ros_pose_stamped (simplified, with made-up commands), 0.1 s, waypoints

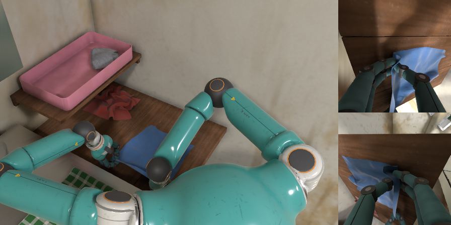R 326 59 853, 43 -14 -89, -65 64 -42, 0, tips 0 -1 144, 12 4 146, -12 7 146. L 473 195 852, 18 -37 -91, 62 -68 40, 0, tips 0 6 145, 12 -6 146, -12 -6 146. Base. Camera -356 243 1848, 70 -22 -68, -28 -96 2
right_pose: {position: {x: 0.3264, y: 0.0592, z: 0.8530}, orientation: {x: -0.397, y: 0.888, z: -0.158, w: 0.173}}
right_gripper: {position: 0.0000}
right_thumb: {thumb_x: 0.0000, thumb_y: -0.0014, thumb_z: 0.1437}
right_index: {index_x: 0.0115, index_y: 0.0040, index_z: 0.1458}
right_middle: {middle_x: -0.0115, middle_y: 0.0067, middle_z: 0.1460}
left_pose: {position: {x: 0.4726, y: 0.1948, z: 0.8519}, orientation: {x: 0.915, y: 0.341, z: 0.022, w: 0.213}}
left_gripper: {position: 0.0000}
left_thumb: {thumb_x: 0.0000, thumb_y: 0.0057, thumb_z: 0.1453}
left_index: {index_x: 0.0115, index_y: -0.0063, index_z: 0.1462}
left_middle: {middle_x: -0.0115, middle_y: -0.0062, middle_z: 0.1464}
base: {forward: 0.0000, left: 0.0000, turn_left: 0.000}

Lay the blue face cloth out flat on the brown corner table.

right_pose: {position: {x: 0.3240, y: 0.0614, z: 0.8549}, orientation: {x: -0.397, y: 0.888, z: -0.158, w: 0.173}}
right_gripper: {position: 0.0312}
right_thumb: {thumb_x: 0.0000, thumb_y: -0.0271, thumb_z: 0.1454}
right_index: {index_x: 0.0115, index_y: 0.0258, index_z: 0.1466}
right_middle: {middle_x: -0.0115, middle_y: 0.0253, middle_z: 0.1466}
left_pose: {position: {x: 0.4703, y: 0.1971, z: 0.8537}, orientation: {x: 0.915, y: 0.341, z: 0.022, w: 0.213}}
left_gripper: {position: 0.0315}
left_thumb: {thumb_x: 0.0000, thumb_y: 0.0260, thumb_z: 0.1453}
left_index: {index_x: 0.0115, index_y: -0.0251, index_z: 0.1462}
left_middle: {middle_x: -0.0115, middle_y: -0.0251, middle_z: 0.1464}
base: {forward: 0.0003, left: -0.0003, turn_left: 0.000}
